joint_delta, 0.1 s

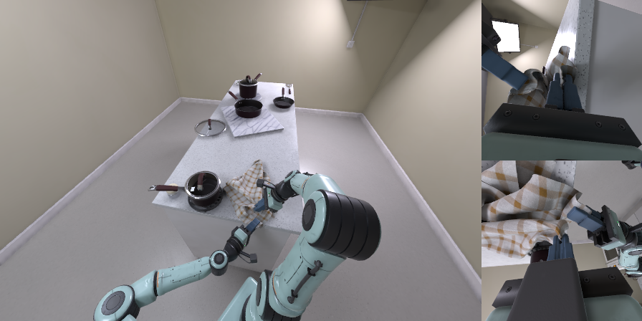R joints 56 -14 -5 129 31 55 57, 193 -379 993, 42 32 -85, -64 77 -2, 3. L joints 2 93 57 119 -8 -29 -1, 176 -350 920, 0 -99 -16, 0 16 -99, 6. Torso joints 332. Camera 10 -61 1623, 48 -54 -69, -75 -67 0

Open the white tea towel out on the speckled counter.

R500500500500500500500503 L500501500501502496502494
